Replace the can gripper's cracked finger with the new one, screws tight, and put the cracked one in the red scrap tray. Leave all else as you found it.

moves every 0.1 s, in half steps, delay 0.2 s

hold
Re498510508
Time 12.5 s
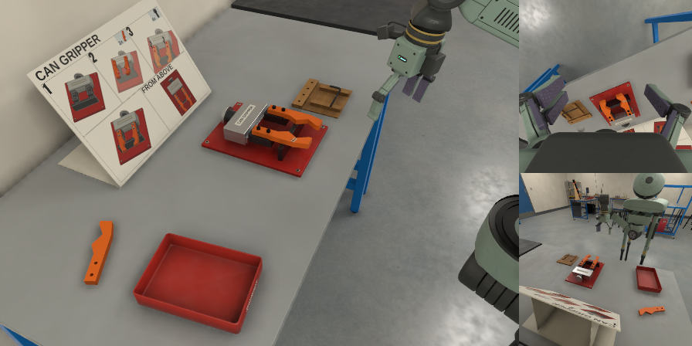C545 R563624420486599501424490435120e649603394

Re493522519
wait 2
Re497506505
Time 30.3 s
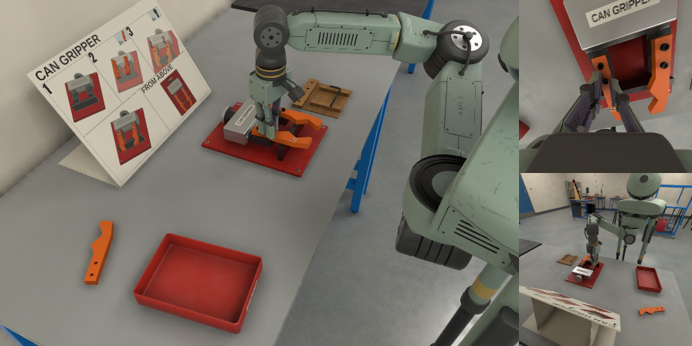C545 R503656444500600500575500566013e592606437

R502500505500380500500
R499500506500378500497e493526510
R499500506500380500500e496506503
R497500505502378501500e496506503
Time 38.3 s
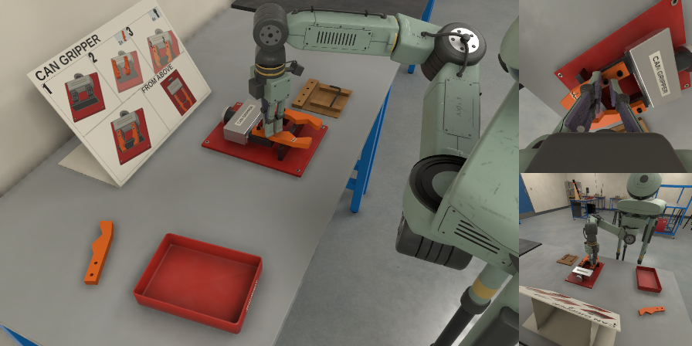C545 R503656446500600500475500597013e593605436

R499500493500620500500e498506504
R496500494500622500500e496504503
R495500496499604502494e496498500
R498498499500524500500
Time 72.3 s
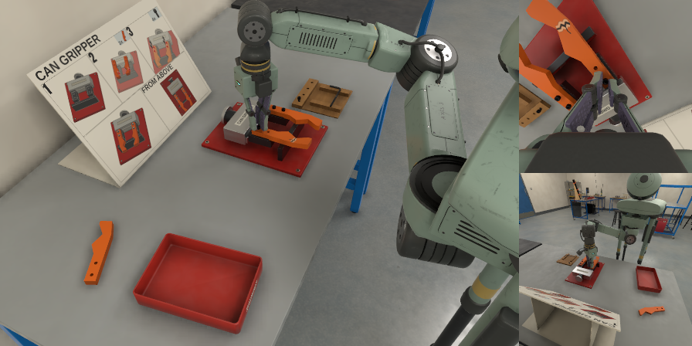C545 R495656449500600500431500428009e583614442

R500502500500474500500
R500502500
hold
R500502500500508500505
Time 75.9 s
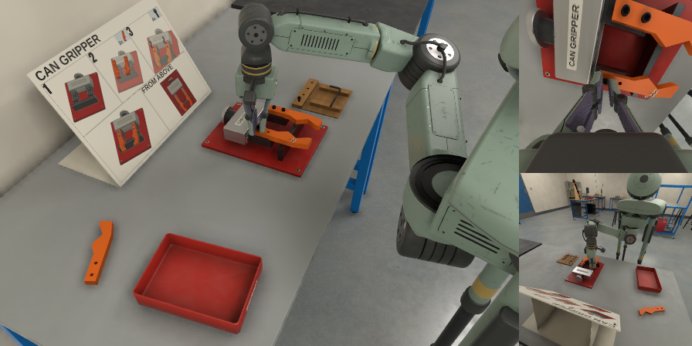C545 R496656447500600500600500503009e584614442

R505502504501378498500e505498498
R504502506500378500500e501510503
R504502506500378500500e503500499
R501502507501382498500e500498500
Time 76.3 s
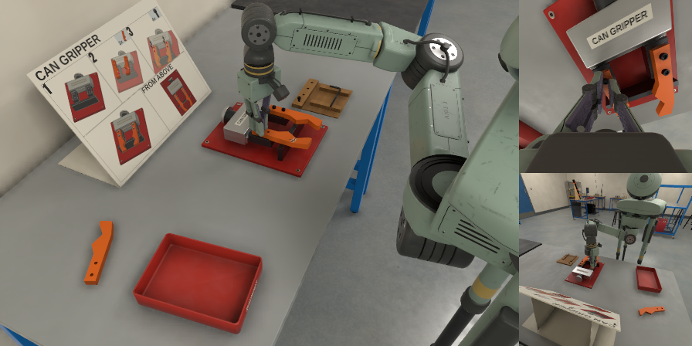C545 R497656447500600500550500586009e585615442

R501502507501378498500e499492497
R499502506500378500500e498498499
R497500505500378500500e496508503
R496500505500378500500e496498500
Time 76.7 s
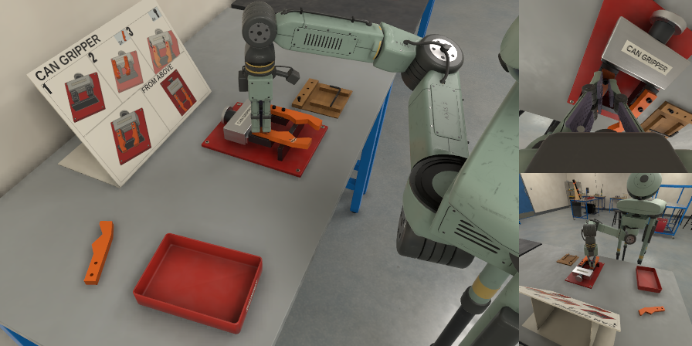C545 R497656449500600500466500594009e585614441

R496500505500378500500e495502502
R494502504502376501500e496498500
R495502502502380501500e496496500
R494500499500380500500e492506503
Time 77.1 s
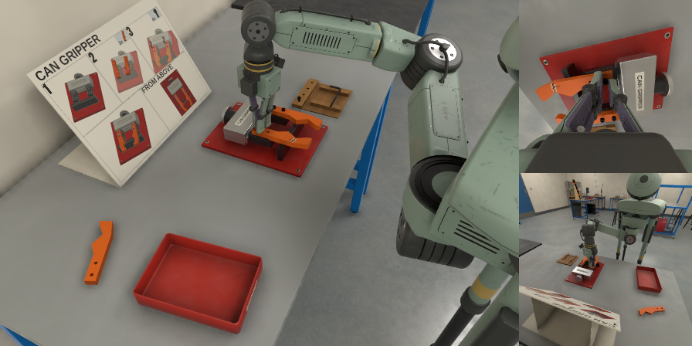C545 R496656450500600500405500531009e584615442

R494500499501378498500e494494499
R495500497500378500500e496498500
R495502496500380500500
R495502496500384500500e491528509
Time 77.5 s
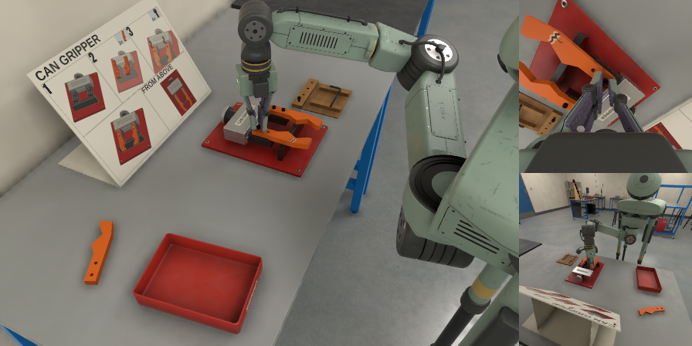C545 R495656449500600500416500446009e583614442

R499502497500430500500
R500502500500474500500
hold
hold
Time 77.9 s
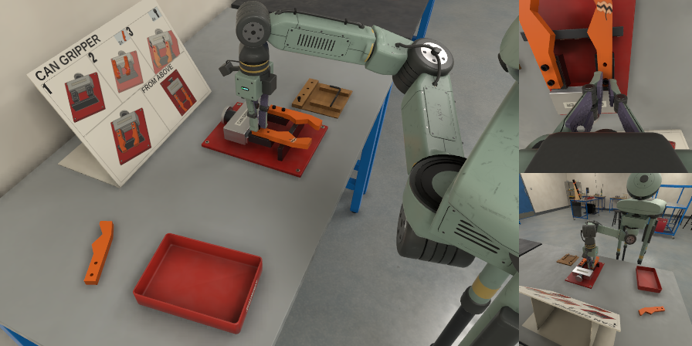C545 R494656449500600500456500410009e581618443

R503502504500550500505e506488496
R505502504500600500500
R505502504500624500500e511470490
R505500503500622500500e513464486
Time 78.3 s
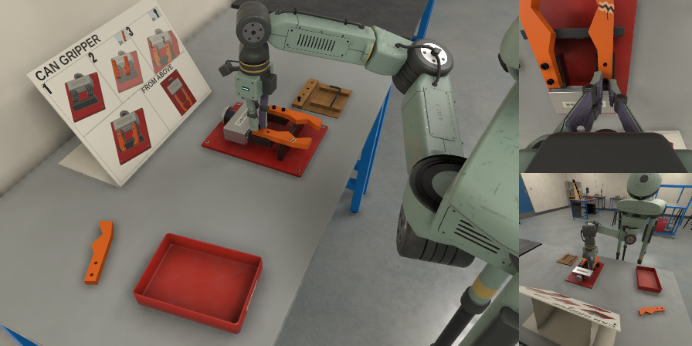C545 R495656449500600500437500422010e582616442

R505498503500622500500
R506500501500622500500e511464486
R507500499500622500500
R508500497502620501500
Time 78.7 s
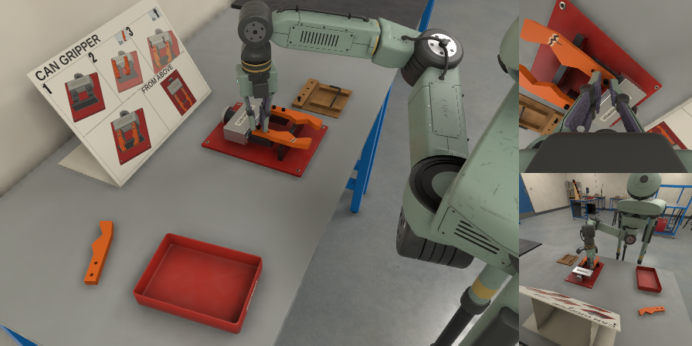C545 R496656450500600500400500502014e585608440

R504500495500622500500e507490495
R504500497500620500500e502504501
R502500496500620500500
R503500495500622500500e502502501
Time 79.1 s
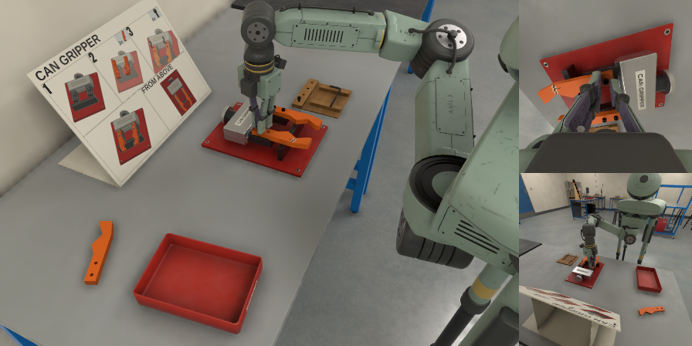C545 R497656449500600500448500585014e586606438

R502500492500622500500e502502501
R499500493500622500500e501506503
R498500495500620500500e497500501
R495500496500622500500e495502502
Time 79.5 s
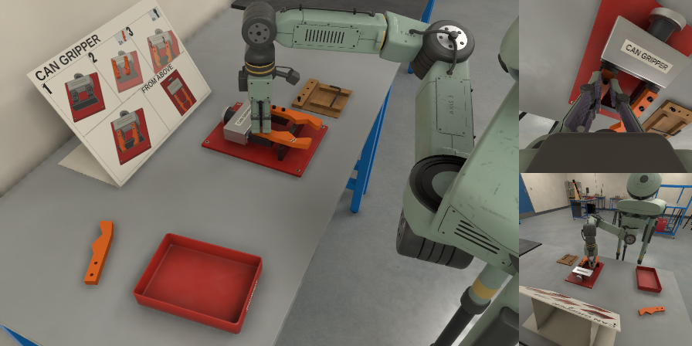C545 R497656448500600500523500597014e587606438

R495500497500620500500e496498500
R495500497500622500500e495502502
R495500497500620500500e496500500
R494500499499624502500
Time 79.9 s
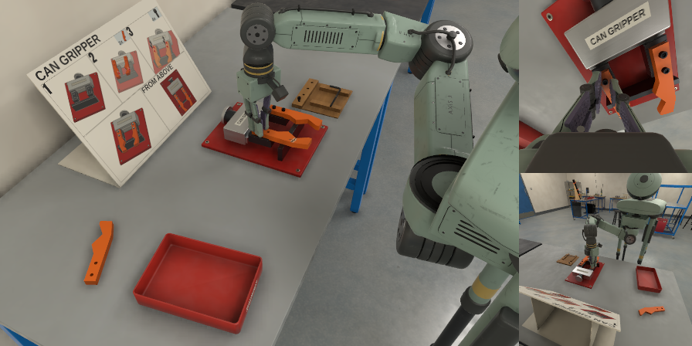C545 R497656447500600500594500533014e586606438

R493500501502620501500e496498500
R495500502500622500500e494502504
R494500504499622502500e494506504
R496500505500604500494
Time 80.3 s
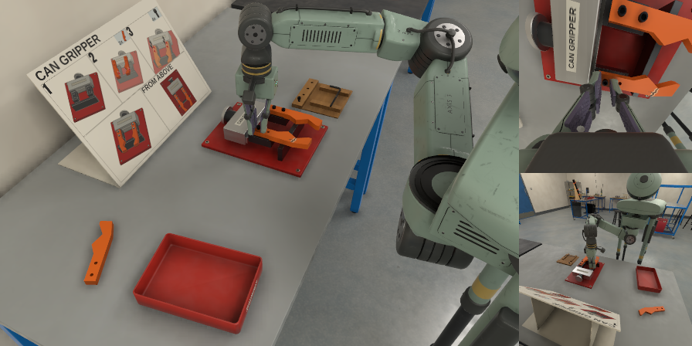C545 R495656447500600501590500456014e584605438

R500500500500520500500
R504498497500430500500
R504498495500388500497e500534513
R506498496500380500500
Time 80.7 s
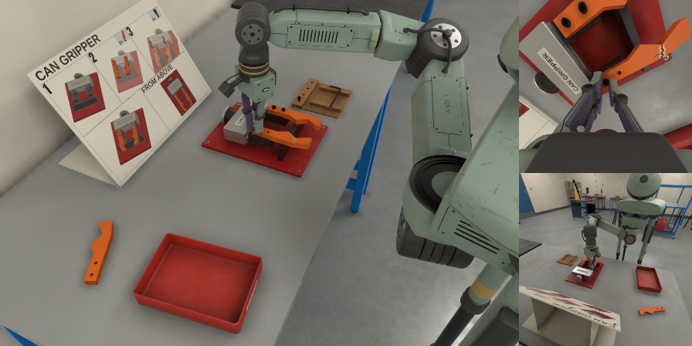C545 R495656447500600500565500424009e584608439

R505496498500380500500e499534511
R506496501500380500500e499522506
R506496501500378500500e504500500
R505496503500380500500e504506502
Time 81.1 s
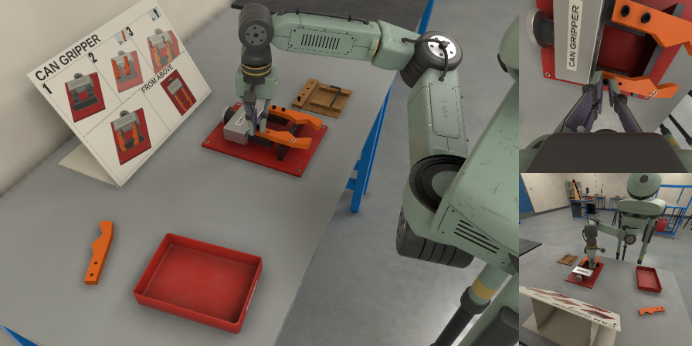C545 R496656447500600500600500503009e584614442

R505496503500380500500e504494497
R505496504500380500500e504496497
R504496506501378498500e501496498
R504496506501378498500e500498500
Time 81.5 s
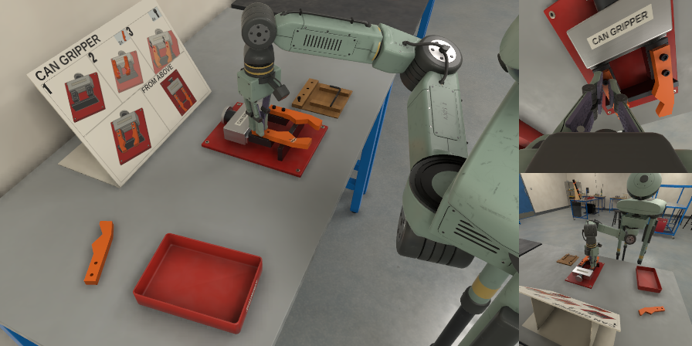C545 R497656447500600500561500579009e585614441

R501496507500380500500e497500501
R499496506500378500500e501492498
R497496505502380501500e497502501
R497496505502380501500e496498500
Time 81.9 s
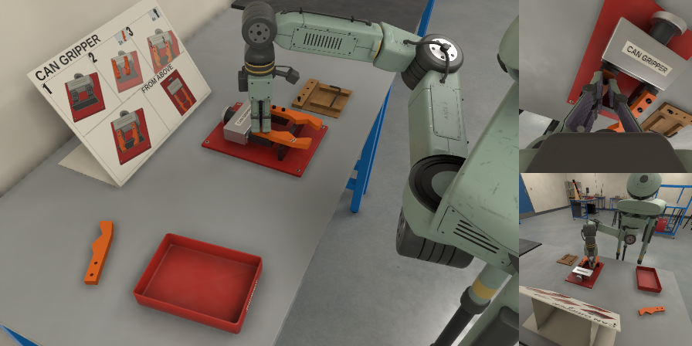C545 R497656449500600499475501597009e585614441

R496496505500380500500e494494499
R496496505500378500500e492504503
R495496502500380500500e494494499
R495496502502380501500e494496499
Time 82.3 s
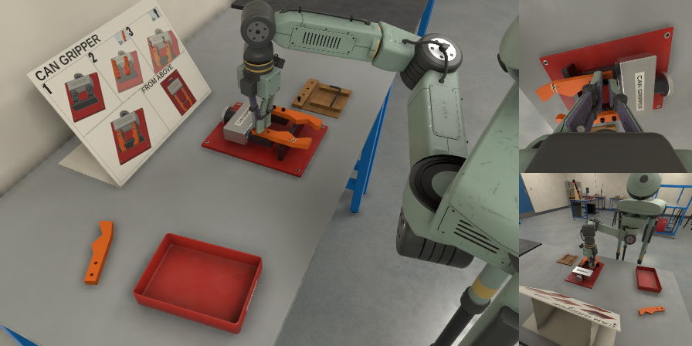C545 R496656449500600500409500541009e584615442

R494496499502378501500e496498500
R495496497500378500500e496496500
R495496497500378500500e495504502
R495500496500388500500
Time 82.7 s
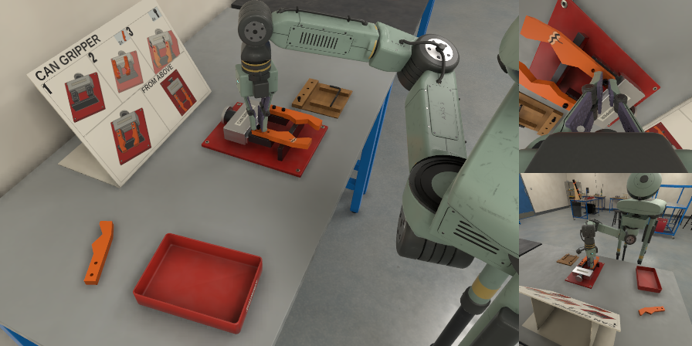C545 R495656449500600500411500455009e583614442

R497500496500428500500
R501496498500476500500
R500496500e501492498
R500500500500500500500
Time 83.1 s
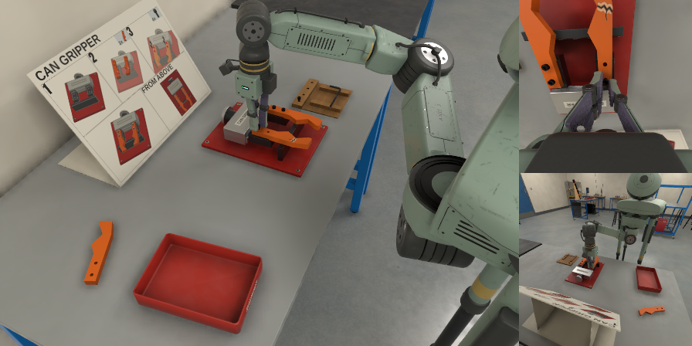C545 R494655449500600500456500410009e582617443

hold
hold
R500488500
R500474500
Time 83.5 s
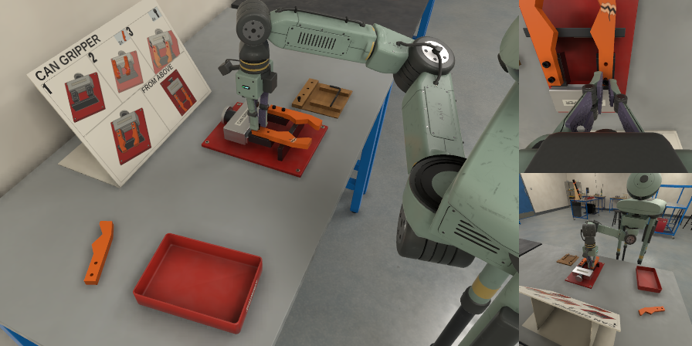C545 R495655449500600500457500410009e582616443

R502458501500502500500
R505450507500508500500
R518460531500532500500e510470489
R533482556500560500500e526476488
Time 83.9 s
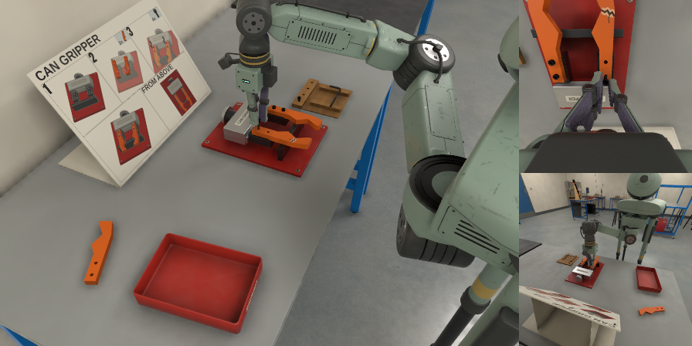C545 R495648449500600500455500411009e581613442

R549498579500586500500e537484489
R557506590500598500500e538492490
R562510597500606500500e534490490
R561512598500608500500e527492491
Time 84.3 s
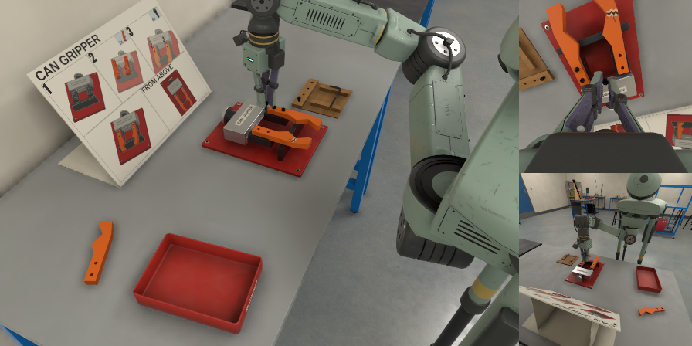C545 R503645462500600500419500442009e587609439

R561510598501608498500e517492493
R563510599503610499500e512494494
R560510596503606499500e504496497
R560512596502604501500e495498502
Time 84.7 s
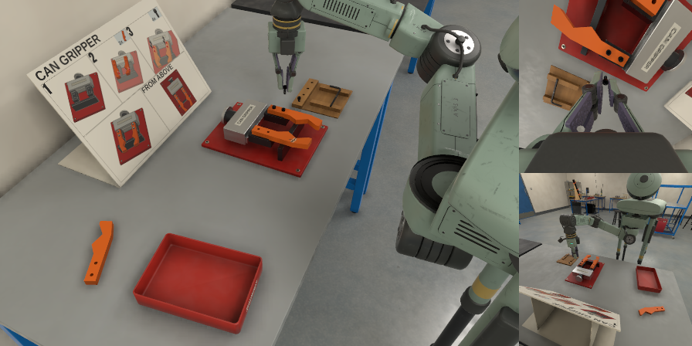C545 R516647483500600499402500518009e591608438

R558516592502600501500e488504506
R551526582501592498500e483512507
R539548563501570498500e489522510
R524566543503546499500e499530511
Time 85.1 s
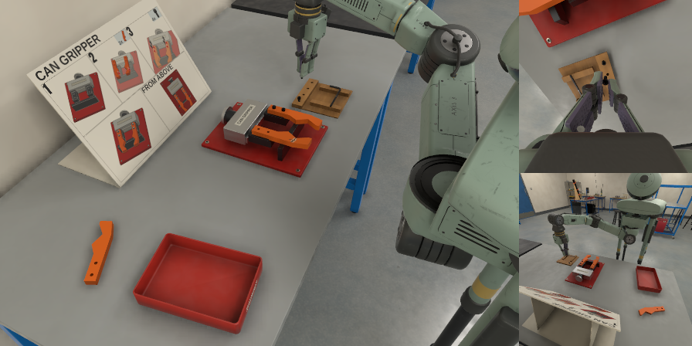C545 R529650503500600499442500581009e589609439

R510558520503524499500e508526506
R503540508e507516503
R500518500
R500508500
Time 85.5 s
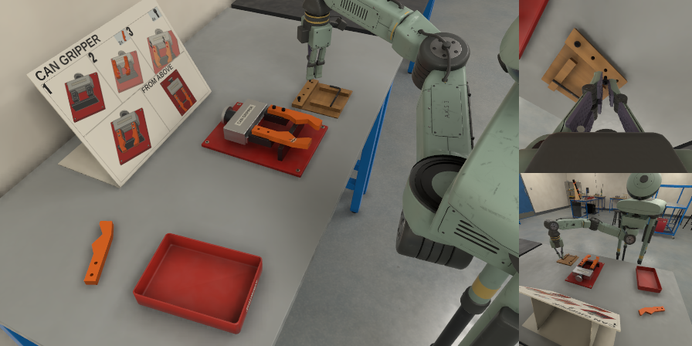C545 R534661511500600500469500595009e589614440

hold
R498500499
hold
R496502498
